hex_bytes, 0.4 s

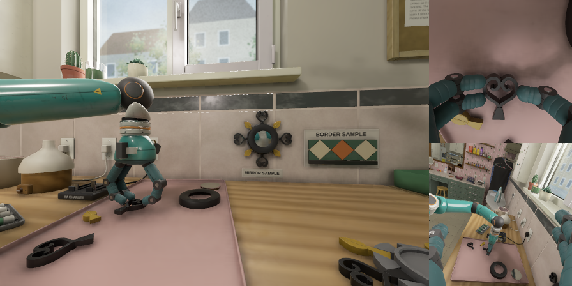R 239 -331 214, -98 7 16, 13 -32 94, 126, tips 0 -75 146, 12 74 147, -12 74 147. L -169 131 322, 0 100 0, 96 0 -26, 33, tips 0 27 129, 12 -24 130, -12 -24 130. Base. Head 6 0. Camera 1002, 0 0 100, 100 0 0

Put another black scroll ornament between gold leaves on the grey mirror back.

800800800800800800000800800800800800800800800800833B046217E39AD7AEDA7800800800800811802800800800800800800800800
